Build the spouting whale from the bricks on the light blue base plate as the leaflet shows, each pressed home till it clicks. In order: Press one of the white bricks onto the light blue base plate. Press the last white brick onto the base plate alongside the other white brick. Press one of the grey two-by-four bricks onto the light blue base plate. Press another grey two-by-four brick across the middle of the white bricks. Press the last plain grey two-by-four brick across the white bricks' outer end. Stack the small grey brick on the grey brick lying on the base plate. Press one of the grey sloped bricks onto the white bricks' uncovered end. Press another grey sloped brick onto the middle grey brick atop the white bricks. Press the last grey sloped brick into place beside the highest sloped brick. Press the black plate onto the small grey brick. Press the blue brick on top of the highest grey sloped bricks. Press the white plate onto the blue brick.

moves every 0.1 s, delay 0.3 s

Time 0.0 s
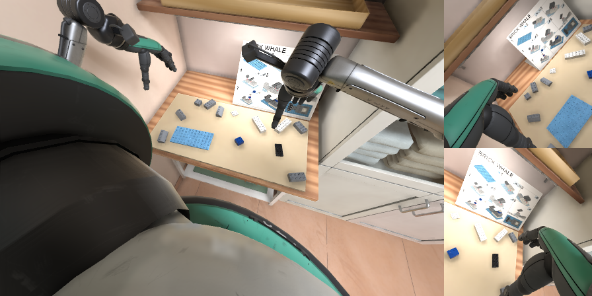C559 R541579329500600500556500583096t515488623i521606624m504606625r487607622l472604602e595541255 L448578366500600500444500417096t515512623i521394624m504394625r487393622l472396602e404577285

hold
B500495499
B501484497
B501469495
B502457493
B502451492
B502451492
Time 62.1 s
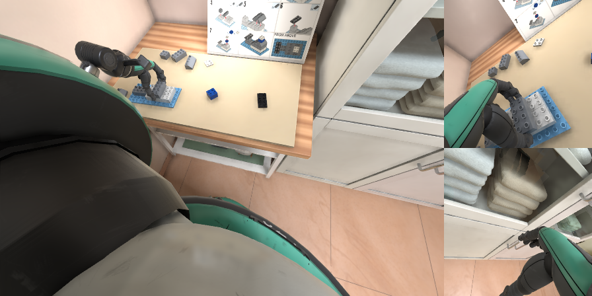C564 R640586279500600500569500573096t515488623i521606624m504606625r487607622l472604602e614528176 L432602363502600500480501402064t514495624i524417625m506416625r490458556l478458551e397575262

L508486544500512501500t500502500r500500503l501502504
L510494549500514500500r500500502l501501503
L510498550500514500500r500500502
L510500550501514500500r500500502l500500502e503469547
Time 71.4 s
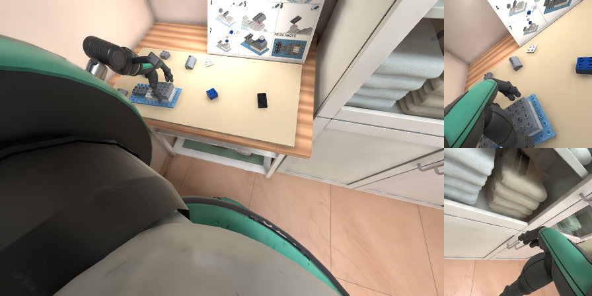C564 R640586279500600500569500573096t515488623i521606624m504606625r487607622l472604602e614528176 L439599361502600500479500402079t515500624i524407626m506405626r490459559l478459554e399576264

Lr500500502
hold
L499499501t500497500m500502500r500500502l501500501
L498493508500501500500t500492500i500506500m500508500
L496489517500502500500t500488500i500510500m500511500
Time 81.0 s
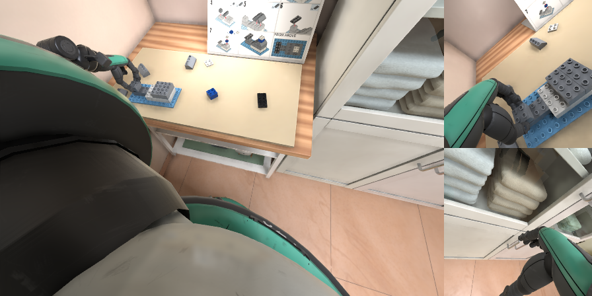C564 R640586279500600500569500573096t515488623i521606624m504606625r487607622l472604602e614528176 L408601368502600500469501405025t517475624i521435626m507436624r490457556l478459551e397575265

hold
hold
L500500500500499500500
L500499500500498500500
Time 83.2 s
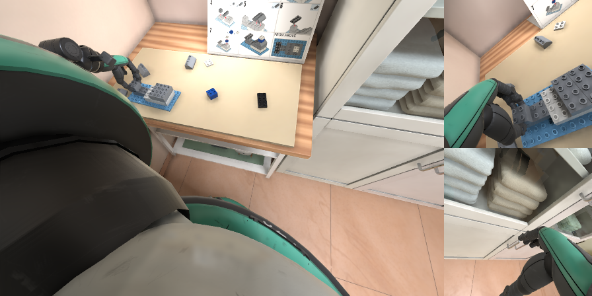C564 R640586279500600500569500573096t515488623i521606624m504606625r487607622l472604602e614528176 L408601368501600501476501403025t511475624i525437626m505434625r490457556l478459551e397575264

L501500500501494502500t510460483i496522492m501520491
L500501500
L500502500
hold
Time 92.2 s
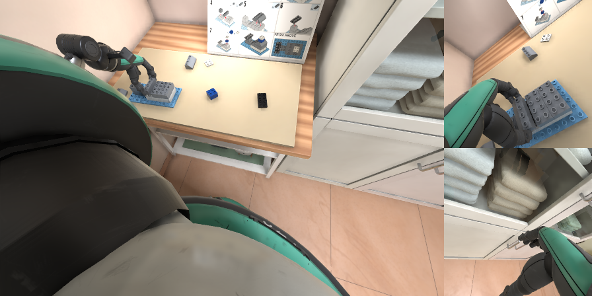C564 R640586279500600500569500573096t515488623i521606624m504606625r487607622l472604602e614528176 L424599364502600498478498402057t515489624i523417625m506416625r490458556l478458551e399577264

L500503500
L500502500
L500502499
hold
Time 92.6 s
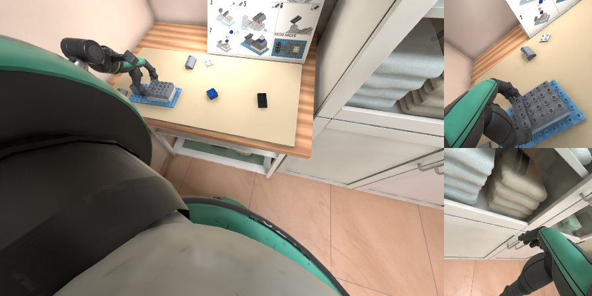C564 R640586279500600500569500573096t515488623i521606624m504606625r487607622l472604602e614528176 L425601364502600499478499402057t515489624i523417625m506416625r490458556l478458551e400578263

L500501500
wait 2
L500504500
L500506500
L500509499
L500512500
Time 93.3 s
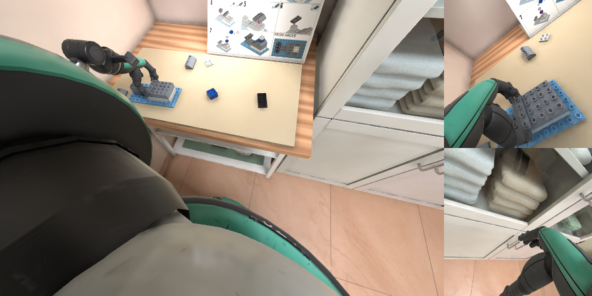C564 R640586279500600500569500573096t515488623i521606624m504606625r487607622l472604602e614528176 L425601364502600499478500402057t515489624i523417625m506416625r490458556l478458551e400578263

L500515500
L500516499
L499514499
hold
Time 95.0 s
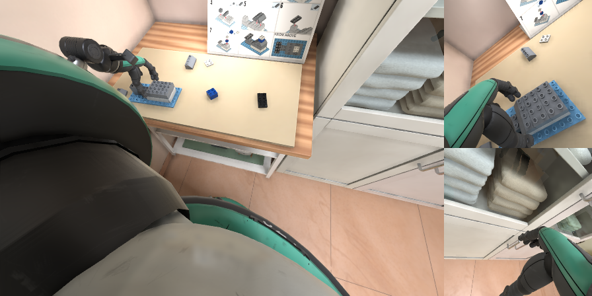C564 R640586279500600500569500573096t515488623i521606624m504606625r487607622l472604602e614528176 L424598364502600499478499402078t514499624i523406626m506406626r490458559l478459553e399577264

L450502499500494501500t501499500r500500502
L452507499500493501500r500500502
L460514499501494501500l500500501
L469520500501496501500
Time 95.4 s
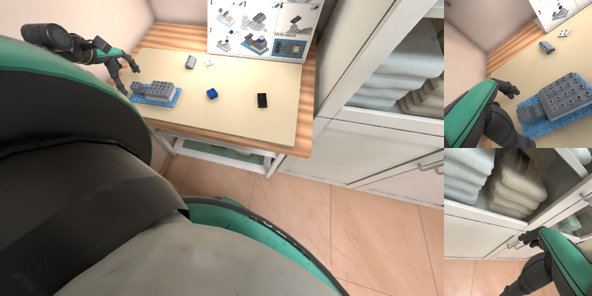C564 R640586279500600500569500573096t515488623i521606624m504606625r487607622l472604602e614528176 L408591364501600499486499401087t514505624i523402626m506403625r490459564l478460557e398575263

L482521500e501501494
L492518500500499501500l501501501
L498511500
hold
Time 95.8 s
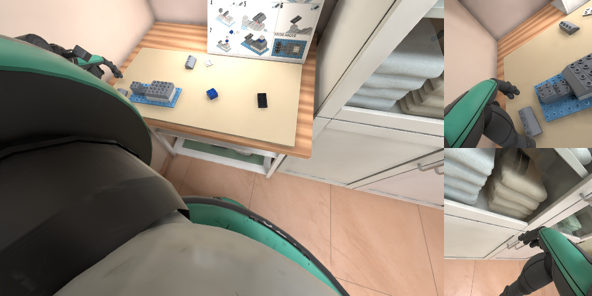C564 R640586279500600500569500573096t515488623i521606624m504606625r487607622l472604602e614528176 L391597363501600500493500400086t515503624i523402626m506403625r490459566l478460559e398576261

L500500500
hold
Lt500496500i500502499m500503500
L500505500500499500500t500494500i500504499m500506500
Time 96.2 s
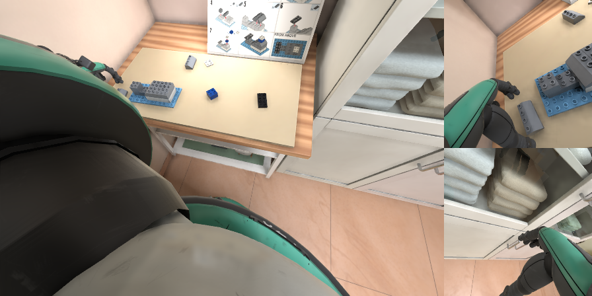C564 R640586279500600500569500573096t515488623i521606624m504606625r487607622l472604602e614528176 L389602364500600500494500400086t515503624i523402626m506403625r490460566l479461560e398576260

L501511501t500494500i501504499
L501515501t500494500i501506500m500506500
L500515501t500494500i500507500m500505500
L500510500t500494500i500507500m500505500
Lt500495500i500507500m500505500
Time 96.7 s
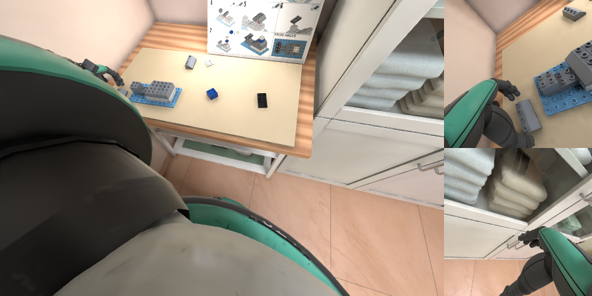C564 R640586279500600500569500573096t515488623i521606624m504606625r487607622l472604602e614528176 L389605364500600500495500400075t515497624i524407625m506408625r490460566l479461560e399577260

Lt500495500i500506500m500505500
Lt499500500i500506500m500505500
Lt500492500i500504500m500503500
Lt501474497i499511500m500509499r500500498l500500498
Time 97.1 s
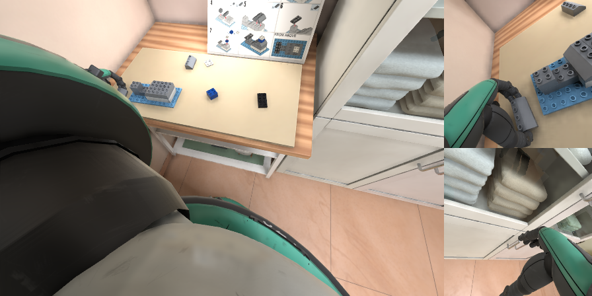C564 R640586279500600500569500573096t515488623i521606624m504606625r487607622l472604602e614528176 L389608364500600500495500400062t515492624i524415625m506415625r490460566l479461560e400578259

Lt503458490i498517498m500516496r500500497
Lt504456488i498521497m500520495l501500497
L500496500t504456487i498524496m500522494r500500497
L500491500t504457488r500500497l501499497
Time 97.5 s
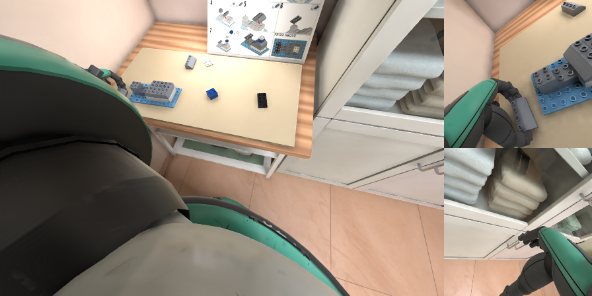C564 R640586279500600500569500573096t515488623i521606624m504606625r487607622l472604602e614528176 L389608364500600500495500400058t515490624i524416625m506416625r490460565l479461559e400578259

L500486500
L500484499m499522494r500500497l500500498
L500489500l500500498
L500495500
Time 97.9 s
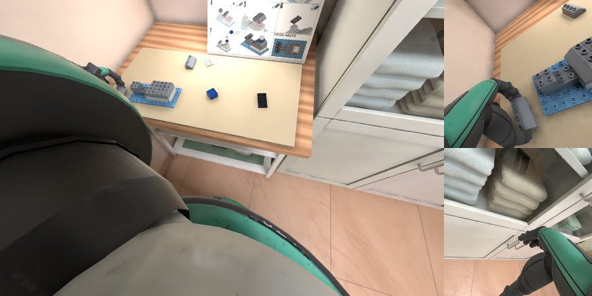C564 R640586279500600500569500573096t515488623i521606624m504606625r487607622l472604602e614528176 L389606364500600500495500400057t515489624i524417625m507416625r490460561l479460555e399577259

Lr500499497l500499498
hold
L500498500
L501486500500502500500
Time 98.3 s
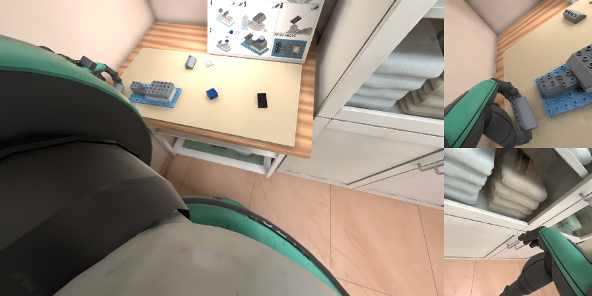C564 R640586279500600500569500573096t515488623i521606624m504606625r487607622l472604602e614528176 L389602364500600500495500400057t515489625i524417625m506416625r490460559l479460553e398576260

L502474500500505500500t505456487r499499499l500499499
L504471500500511500500
L507475500500516500500
L508483500499519500500
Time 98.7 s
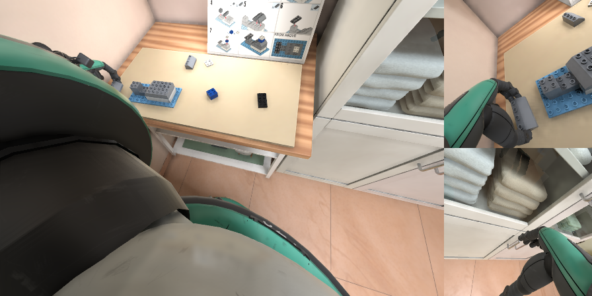C564 R640586279500600500569500573096t515488623i521606624m504606625r487607622l472604602e614528176 L389598364500600500493500400057t515489625i524417625m506416625r490459557l479459552e398576260

L508491500499519499500
L508496500500519499500
L509499500500519500500
L509500500500520500500
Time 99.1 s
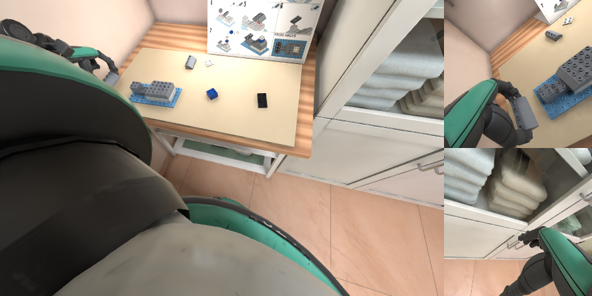C564 R640586279500600500569500573096t515488623i521606624m504606625r487607622l472604602e614528176 L392590364500600500470499405057t516489625i524416625m506416625r490458556l478458551e395572264

L509500500500520499500
L509499499500519499500
L508500499500519500500
L508500500500519500500
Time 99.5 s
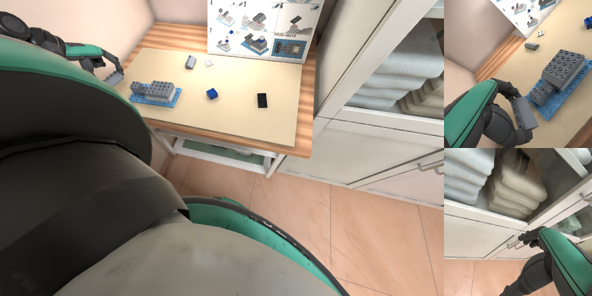C564 R640586279500600500569500573096t515488623i521606624m504606625r487607622l472604602e614528176 L396589364500600500445500417057t516489625i524416625m506416625r490458556l478458551e394570268

L509500500500519500500
L509499500500519500500
L508499500499519500500
L508499500499519500500t503457487r500499500
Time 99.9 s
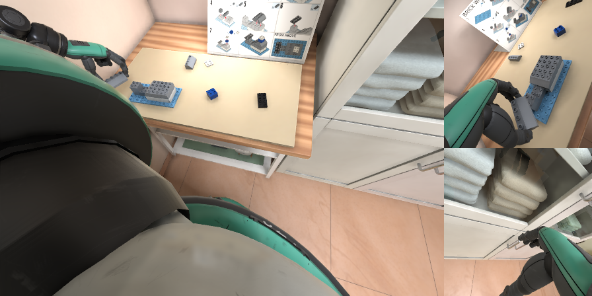C564 R640586279500600500569500573096t515488623i521606624m504606625r487607622l472604602e614528176 L400589364500600500424500435057t516489625i524416625m506416625r490458556l478458551e393567273

L509500500500519500500
L509500500500519500500e497488512
L509500499500519500500
L508500499500519500500
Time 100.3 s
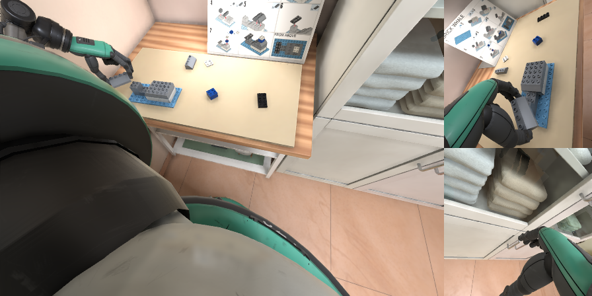C564 R640586279500600500569500573096t515488623i521606624m504606625r487607622l472604602e614528176 L403589364500600499409499459057t516488624i524416625m506416625r490458556l478458551e392564278

L508499500500519500500
L509499500500519500500
L509499500500519500500
L509500500500519500500
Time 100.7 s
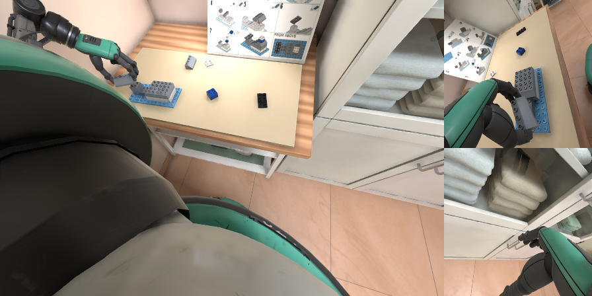C564 R640586279500600500569500573096t515488623i521606624m504606625r487607622l472604602e614528176 L407589364499600499401499486057t516488624i524416625m506416625r490457556l478458551e391560284

L508500500500519500500e498482513
L508500500500520500500e497478513
L509500499499519500500e499480513
L509499499500519500500
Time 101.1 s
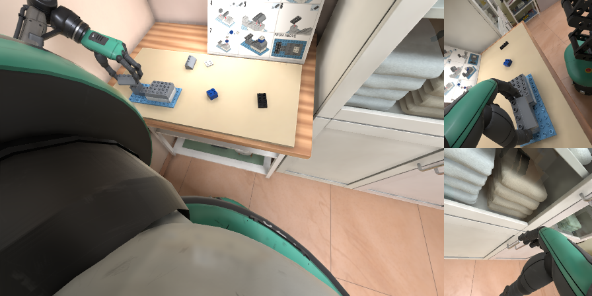C564 R640586279500600500569500573096t515488623i521606624m504606625r487607622l472604602e614528176 L411589364499600500401499514057t516488624i524416625m506416625r490457556l478458551e392556290

L509499500500519500500
L509500500500519500500
L508500500500519500500
L508499499500519500500
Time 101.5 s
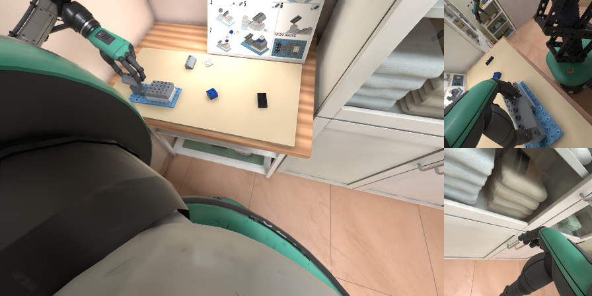C564 R640586279500600500569500573096t515488623i521606624m504606625r487607622l472604602e614528176 L414589363498600500409498541057t516488624i524416625m506416625r490457556l478458551e391548295

L508499499500519500500
L509500500500519500500
L509500500500519500500
L509499500500519500500
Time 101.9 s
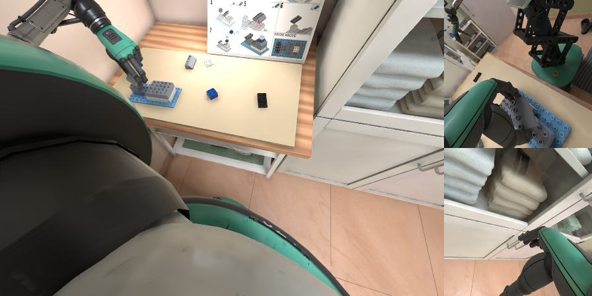C564 R640586279500600500569500573096t515488623i521606624m504606625r487607622l472604602e614528176 L418589363498600500424498565057t516488624i524416625m506416625r490457556l478458551e393542301

L508499499500519500500t502457487m499522495
L508500499500519500500
L509500500500519500500
L509499500500519500500
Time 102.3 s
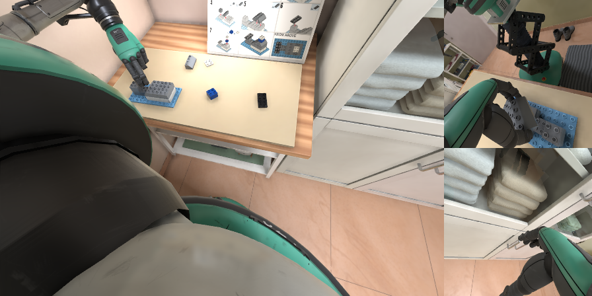C564 R640586279500600500569500573096t515488623i521606624m504606625r487607622l472604602e614528176 L422589363498600501445498584057t516488624i524416625m506416625r490457556l478458551e395533306

L508499500500519500500
L508499500500519499500
L509499500500520499500
L509500499500520500500
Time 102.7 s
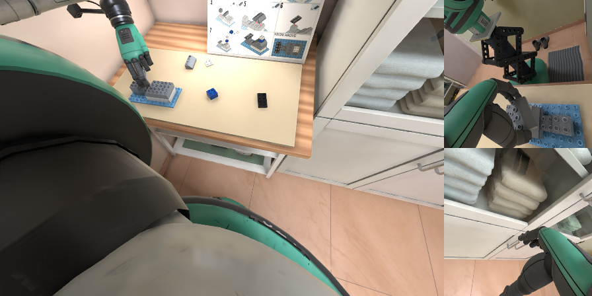C564 R640586279500600500569500573096t515488623i521606624m504606625r487607622l472604602e614528176 L426589363498600502471498596057t515488624i523416625m506416625r490457556l478458551e399523311

L508500499501519500500
L508501500501517500500
L507504500500516500500
L505509500500512500500
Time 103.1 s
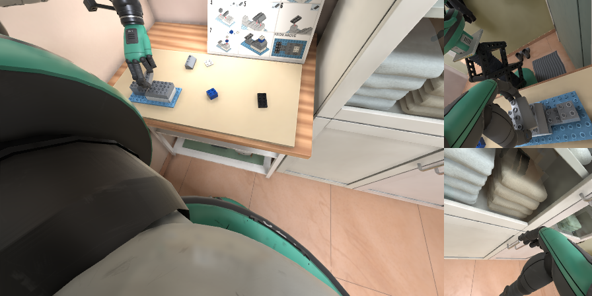C564 R640586279500600500569500573096t515488623i521606624m504606625r487607622l472604602e614528176 L429589363499600502499498600057t515488624i523416625m506416625r490457556l478458551e404518315

L503513500500508500500
L502509500
L501503500500501500500
hold
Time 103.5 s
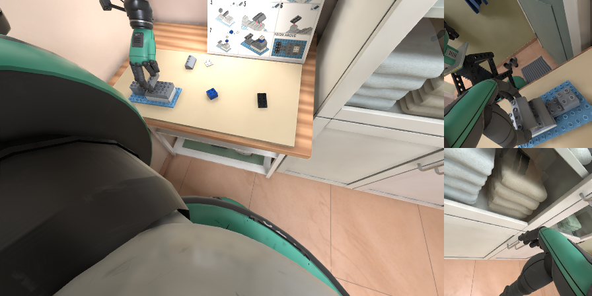C564 R640586279500600500569500573096t515488623i521606624m504606625r487607622l472604602e614528176 L432592363499600503520497598057t515488624i523416625m506416625r490457556l478458551e407515317

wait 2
L501502499
L503504498
L504505498499501500500
L504504498
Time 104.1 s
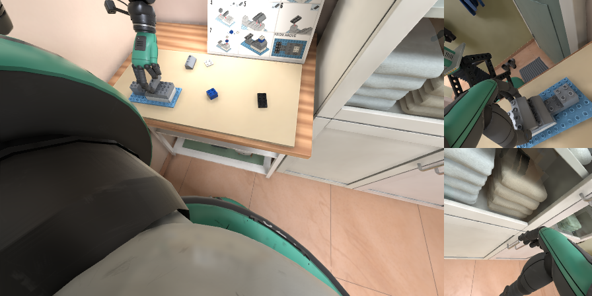C564 R640586279500600500569500573096t515488623i521606624m504606625r487607622l472604602e614528176 L433593363499600503522498598057t515488624i523416625m506416625r490457556l478458551e408515318

L503503499
L501502499
L500502500
L500503500
